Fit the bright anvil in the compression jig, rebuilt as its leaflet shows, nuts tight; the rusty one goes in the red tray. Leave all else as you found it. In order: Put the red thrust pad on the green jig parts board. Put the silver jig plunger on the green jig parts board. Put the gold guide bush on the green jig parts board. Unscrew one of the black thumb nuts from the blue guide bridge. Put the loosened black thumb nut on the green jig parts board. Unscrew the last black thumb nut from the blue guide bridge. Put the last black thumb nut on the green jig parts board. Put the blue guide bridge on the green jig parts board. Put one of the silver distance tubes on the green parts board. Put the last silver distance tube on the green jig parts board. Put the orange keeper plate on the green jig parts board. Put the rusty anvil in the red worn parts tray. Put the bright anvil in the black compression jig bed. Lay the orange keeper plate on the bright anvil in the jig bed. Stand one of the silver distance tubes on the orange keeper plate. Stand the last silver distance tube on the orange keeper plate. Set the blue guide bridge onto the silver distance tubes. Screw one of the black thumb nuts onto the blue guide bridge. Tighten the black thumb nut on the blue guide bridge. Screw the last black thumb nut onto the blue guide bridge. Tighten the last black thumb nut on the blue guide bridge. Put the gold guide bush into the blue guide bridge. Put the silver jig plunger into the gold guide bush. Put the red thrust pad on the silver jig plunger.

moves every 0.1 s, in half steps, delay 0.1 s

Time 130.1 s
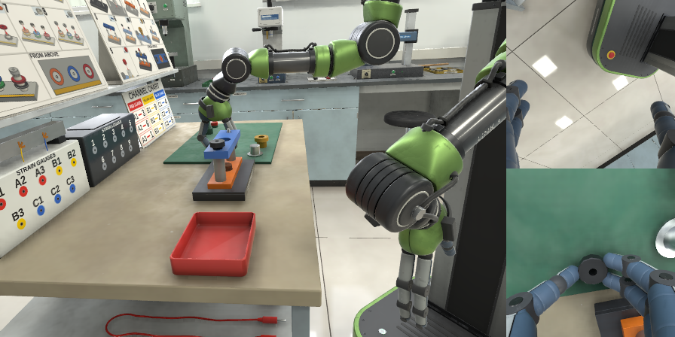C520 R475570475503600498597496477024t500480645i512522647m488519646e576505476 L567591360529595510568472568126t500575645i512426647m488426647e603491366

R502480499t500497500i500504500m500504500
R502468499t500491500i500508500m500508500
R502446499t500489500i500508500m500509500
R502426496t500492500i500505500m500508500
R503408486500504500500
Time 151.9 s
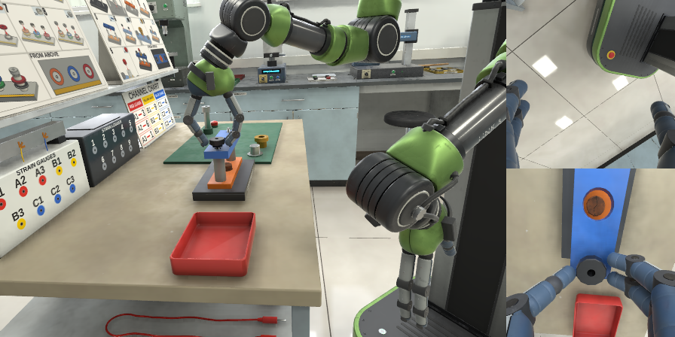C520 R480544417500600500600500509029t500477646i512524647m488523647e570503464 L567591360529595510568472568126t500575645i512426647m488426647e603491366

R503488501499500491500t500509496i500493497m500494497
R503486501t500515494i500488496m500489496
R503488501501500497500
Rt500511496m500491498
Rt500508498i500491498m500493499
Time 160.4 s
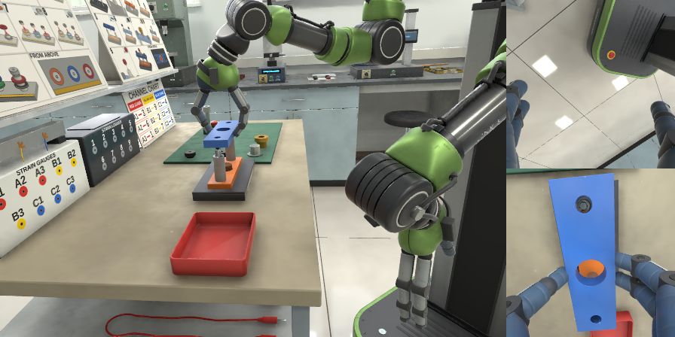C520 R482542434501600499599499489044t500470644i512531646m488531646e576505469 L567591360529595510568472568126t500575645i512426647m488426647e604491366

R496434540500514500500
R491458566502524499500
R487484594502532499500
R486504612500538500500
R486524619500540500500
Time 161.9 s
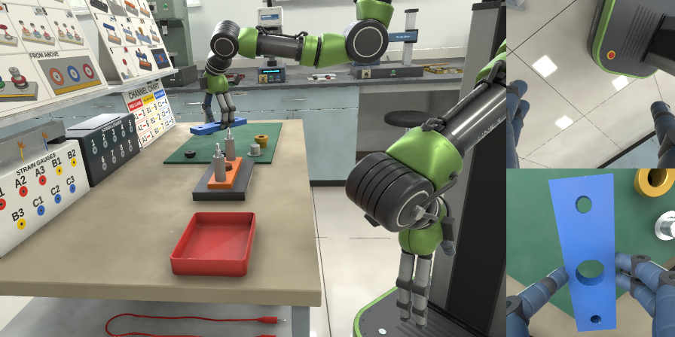C520 R473556498501600498564498423044t500470644i512531646m488531646e571504478 L567591360529595510568472568126t500575645i512426647m488426647e603491366

R491554581503528501500
R494550551503518501500
R497540525503510501500
R501530506
R503522501
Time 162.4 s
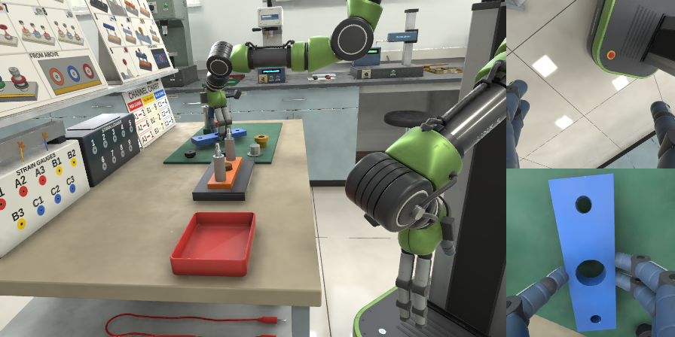C520 R471568511501600498550498414044t500470644i512531646m488531646e564502482 L567591360529595510568472568126t500575645i512426647m488426647e603491366

R503512498
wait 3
Rt500513497i500489498m500489498
R502496499t500499500i500499500m500499500
R502494499t500499500i500501500m500501500
R502492499t500498500i500503500m500503500
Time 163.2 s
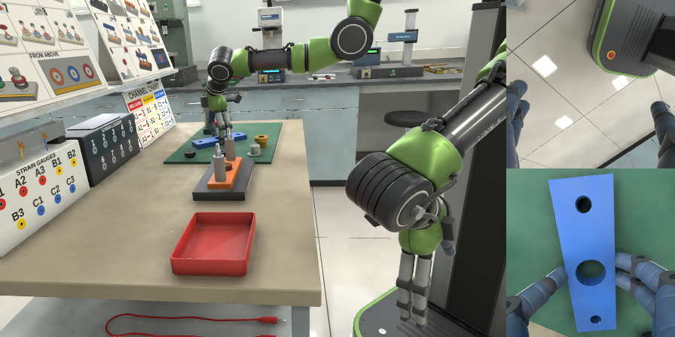C520 R471570511501600499550498414045t500469645i512531647m488531647e564502482 L567591360529595510568472568126t500575645i512426647m488426647e603491366

R502480499t500497500i500504500m500504500
R504466495t500493500i500508500m500508500
R508446479t500493500i500506500
R514432454t500495501m500504500
R518428423i500502500
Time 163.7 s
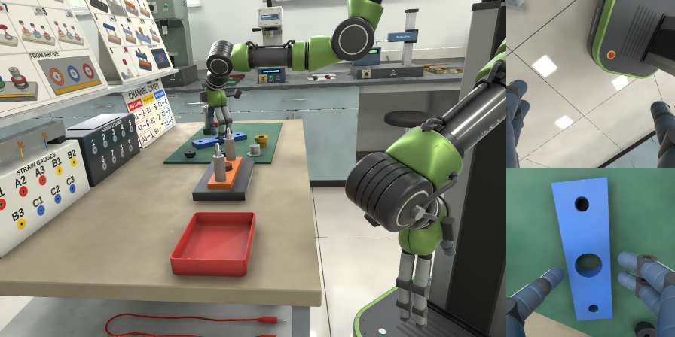C520 R471565510501600499550498414059t500462645i512538647m488538647e565502481 L567591360529595510568472568126t500575645i512426647m488426647e603491366

R524432401
R527438387
R528440382
R528442382
R530442381
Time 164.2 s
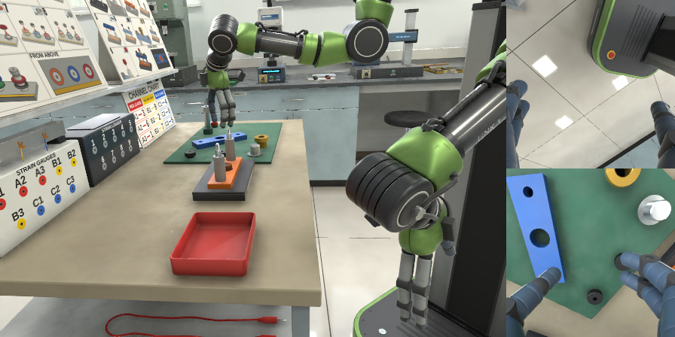C520 R475550489500600499550499414063t500459646i512540647m488539647e570504476 L567591360529595510568472568126t500575645i512426647m488426647e603491366

R529448379
R528454377
R527470380500500500500
R525484388
R520502417
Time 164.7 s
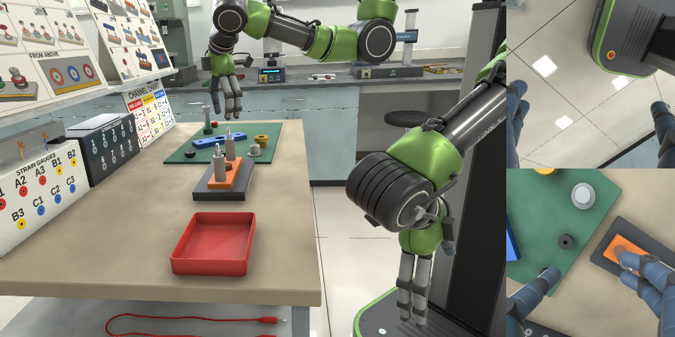C520 R481539462500600499550499414063t500459646i512540647m488539647e571504471 L567591360529595510568472568126t500575645i512426647m488426647e603491366

R513512448500500500500
R507512477
hold
hold
hold
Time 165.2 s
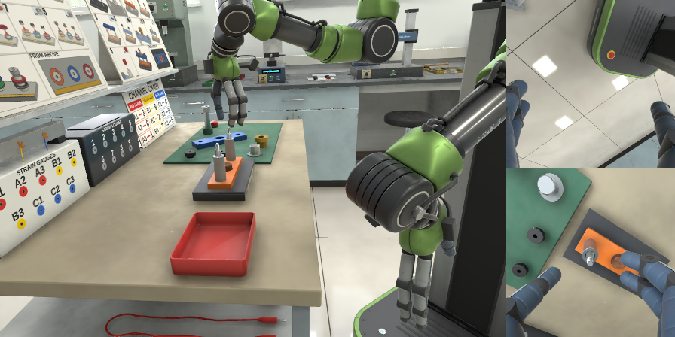C520 R484541450500600500550500414063t500459646i512540647m488539647e571503468 L567591360529595510568472568126t500575645i512426647m488426647e603491366

R501510502t500504500i500496500m500496500
R499526503t500512500i500488500m500489500
R499548503t500507499i500495500m500495500
R499564503t500502500i500498500
R501560502t500502500i500498500m500498500
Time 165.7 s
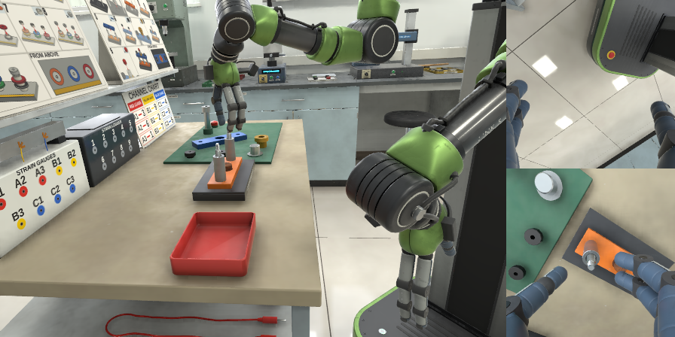C520 R484545450500600500550500413048t500467646i512533647m488533647e571504468 L567591360529595510568472568126t500575645i512426647m488426647e603491366

R501546502t500513497i500490498m500490498
R502524499t500503500i500497500m500497500
Rt500506499i500495499m500495499
Rt500496502i500501501m500501501
hold
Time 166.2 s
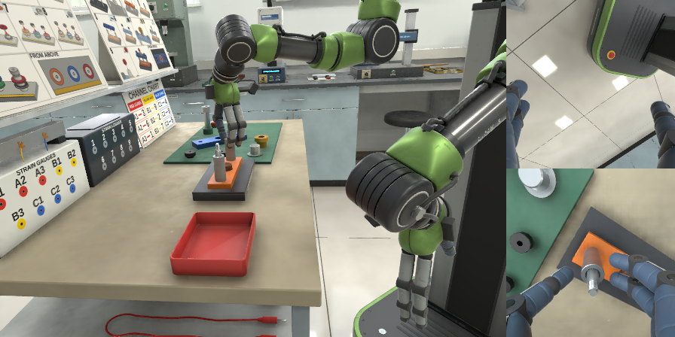C520 R483555450500600500550500414037t500473645i512528646m488528646e572504469 L567591360529595510568472568126t500575645i512426647m488426647e603491366

R503498501t500497501
Rt500504500i500496500m500496500
R503500501t500513500i500488500m500488500
R501502502i500488500m500488500
Rt500511500i500488500m500488500
R503502501t500505498i500496499m500496499
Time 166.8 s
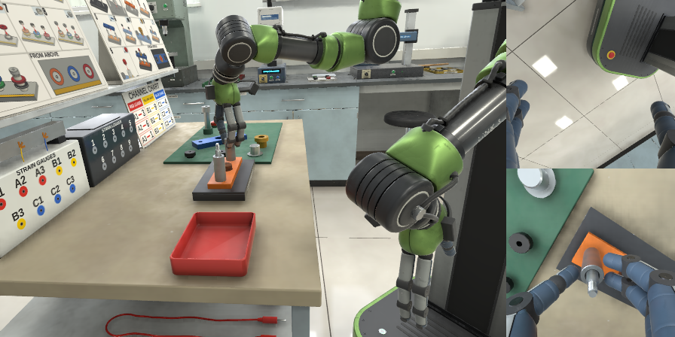C520 R483555451500600500550500414021t500481646i512520647m488520647e572504469 L567591360529595510568472568126t500575645i512426647m488426647e603491366

R503500501t500509496i500494497m500495497
Rt500514493i500490495m500491496
R503494501497500499500t500515493i500489495m500490496
R503488501493500497500i500488496m500489496
R503470501
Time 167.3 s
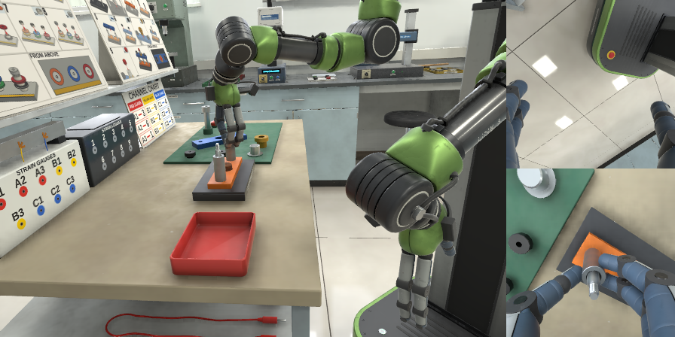C520 R483555451500600499550499414014t500485644i512517646m488516646e572504469 L567591360529595510568472568126t500575645i512426647m488426647e603491366

R503454501
R502440499
R502432499
R503426501
R503422501
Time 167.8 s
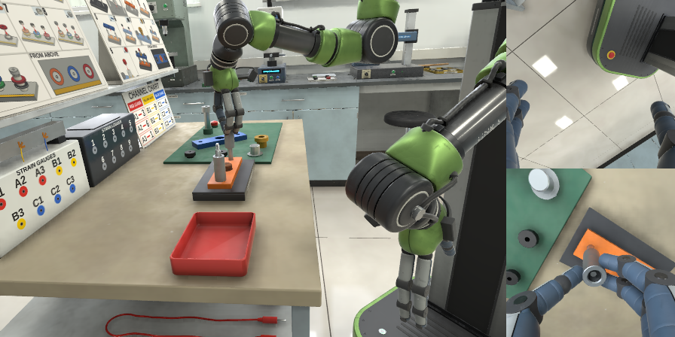C520 R483546451501600497550497414014t500486644i512517646m488516646e571504469 L567591360529595510568472568126t500575645i512426647m488426647e603491366

R503418501
R502418503500498500500
R503440517500492500500t500513495i500487495
R503470536500486500500
R503512559502476499500
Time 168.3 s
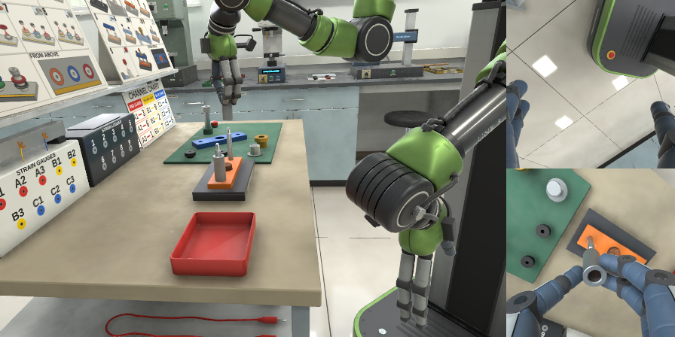C520 R483529452501600497552497414014t500486644i512517646m488516646e568503468 L567591360529595510568472568126t500575645i512426647m488426647e603491366

R504546580500466500500
R505568593500460500500
R507576599501458502500
R506578602501456502500
R507578599501456502500
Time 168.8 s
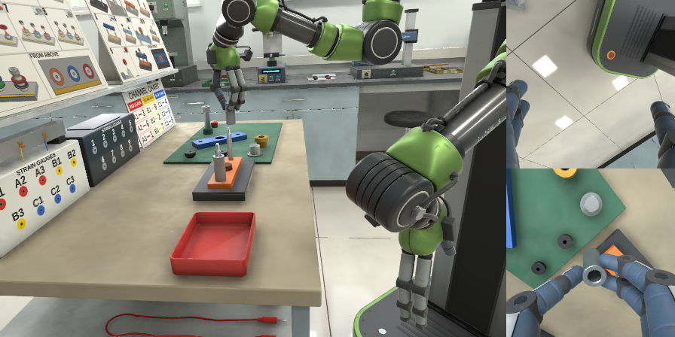C520 R484538469503600497571496430014t500486644i512517646m488516646e577505474 L567591360529595510568472568126t500575645i512426647m488426647e604491366

R504578591501460502500
R504576580499466503500
R505566553499476503500
R503550528
R504536510501494502500
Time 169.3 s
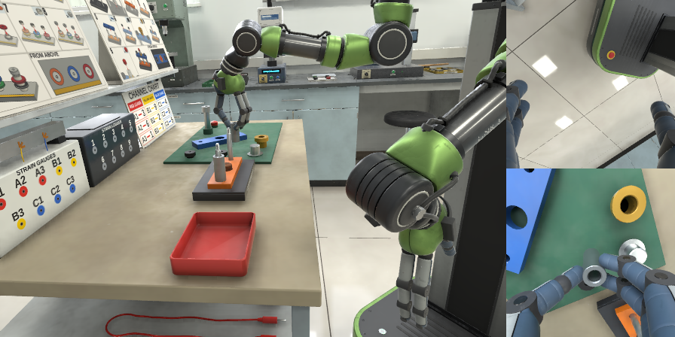C520 R484556488503600498588496453013t500486644i512517646m488515646e585506477 L567591360529595510568472568126t500575645i512426647m488426647e603491366

R504528502
hold
hold
R502498499
hold
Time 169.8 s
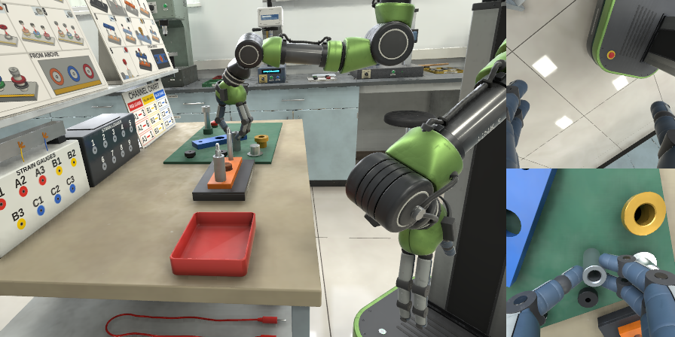C520 R485562489503600498590497456013t500486644i512517646m488515646e585506477 L567591360529595510568472568126t500575645i512426647m488426647e603491366

hold
Rt500512496i500486495
Rt500509497i500489496m500492497
Rt500503499i500496499m500497499
R503494501t500500499i500501500m500501500
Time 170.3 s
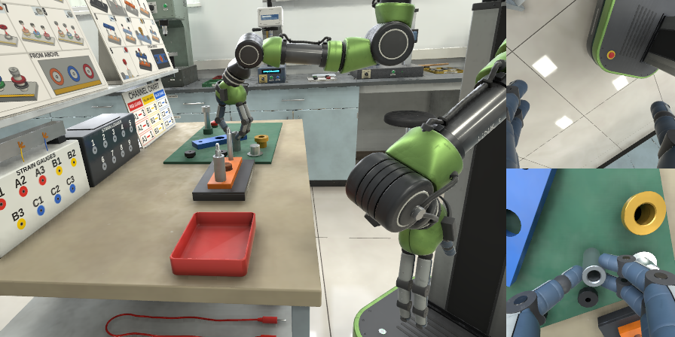C520 R485562489503600498590497456014t500485645i512517646m488515646e585506477 L567591360529595510568472568126t500575645i512426647m488426647e603491366

Rt500498499i500503500m500503500
R501490502t500498500i500504500m500504500
R500482500t500497500i500504500m500504500
R501468497t500489501i500509500m500509500
R502448485i500507500m500508500
